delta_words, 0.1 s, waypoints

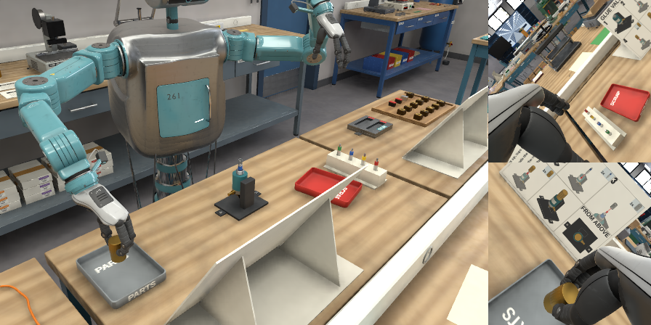R -251 573 667, 0 100 0, 82 0 -57, 24, tips 15 27 124, 23 66 125, 6 66 125. L 274 321 1271, 0 100 0, -58 0 82, 96, tips 15 12 123, 21 -106 124, 4 -106 125. Base. Camera 660, 2 48 88, 100 -3 0

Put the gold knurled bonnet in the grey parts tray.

R down 41 away 1 close 15t501520494i499493498m500491497 L right 0 B500500500
